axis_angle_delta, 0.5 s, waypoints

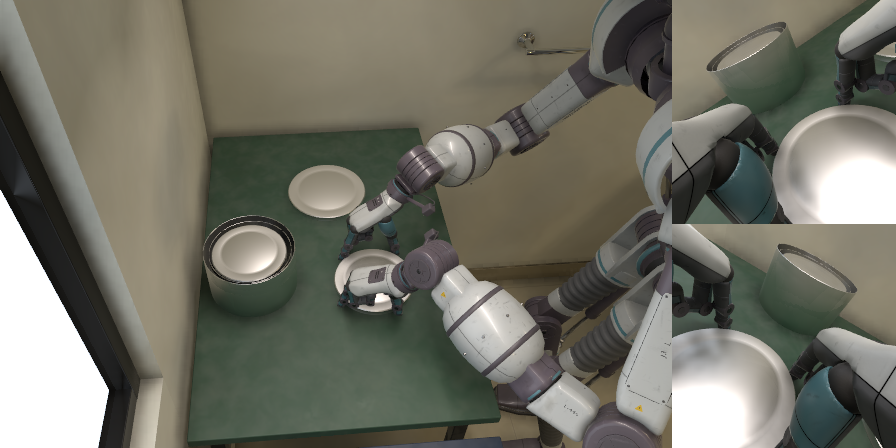R 575 -17 17, -1 10 -99, 98 22 1, 76, tips 20 -8 153, 20 121 155, 9 54 83. L 562 139 17, 0 -11 -99, -100 6 0, 75, tips 19 7 153, 21 -122 155, 9 -54 82. Base. Camera 566 960 1141, 6 -69 -72, -100 -9 0

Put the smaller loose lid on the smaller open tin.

right position: 1.0 0.3 4.1; rotation: 0.51 -0.24 0.83 0.6; gripper: 5.7; thumb: 0.1 1.1 0.2; index: 0.1 -0.8 0.2; middle: 0.0 0.1 -0.4
left position: 0.8 0.1 4.0; rotation: -0.99 -0.11 0.01 1.0; gripper: 5.5; thumb: 0.3 -1.2 0.2; index: 0.1 0.5 0.2; middle: 0.0 -0.1 -0.3
base: 0.0 0.0 0.0
